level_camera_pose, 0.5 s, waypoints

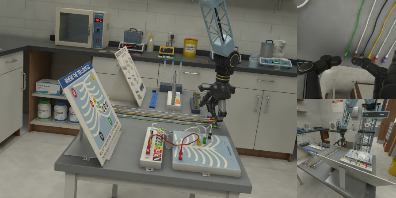R 342 448 1591, -2 99 12, -16 -12 98, 25, tips 0 -25 158, 30 125 157, 0 23 160, -30 125 157. Camera 1298, 2 24 97, 100 -9 0
R585612648498599512484488598025t500500500i500500500m500500500r500500500

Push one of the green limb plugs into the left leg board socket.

R585622648498599512483488598025
